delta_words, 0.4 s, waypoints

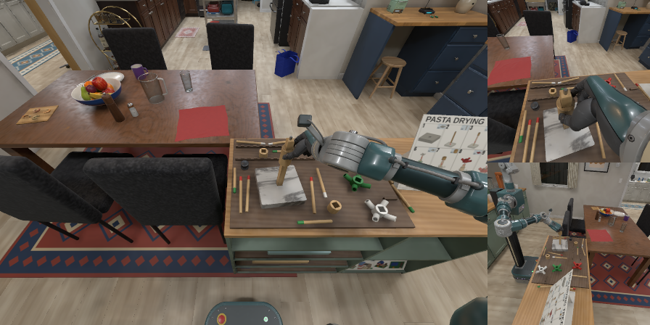R 143 436 409, -51 83 24, 43 1 90, 20, tips 16 23 124, 15 71 125, 6 45 63, -10 43 56, -22 42 51. Base. Head 0 50. Camera 666, 0 77 64, 100 0 0

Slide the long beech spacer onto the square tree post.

R right 1 down 83 tipaway 0 close 15t504538484i506462483m500500500r500500500l500500500 B500500500 E499500
